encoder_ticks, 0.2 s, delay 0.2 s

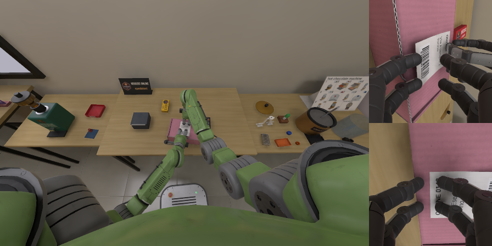R joints -15 23 13 66 136 125 -15, 567 -67 898, 3 1 -100, -97 23 -2, 15, tips 18 -15 146, 18 16 146, -18 13 146, -18 -17 147. L joints -43 -19 6 110 135 59 21, 459 -29 917, 78 -21 -59, 56 -16 81, 22, tips 18 19 147, 18 -19 146, -18 -18 146, -18 19 147. Torso joints 808. Base. Camera 98 -6 1640, 52 -5 -85, -9 -100 0
1878,2308,2192,2801,3600,3467,1872,15,18,-15,146,18,16,146,-18,13,146,-18,-17,147,1555,1834,2120,3294,3579,2718,2289,22,18,19,147,18,-19,146,-18,-18,146,-18,19,147,808,0,0,2048

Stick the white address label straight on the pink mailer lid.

1878,2313,2177,2784,3609,3452,1878,14,18,-16,147,18,15,147,-18,14,147,-18,-9,146,1543,1817,2122,3311,3568,2730,2296,22,18,19,147,18,-20,146,-18,-18,146,-18,19,147,807,0,0,2048
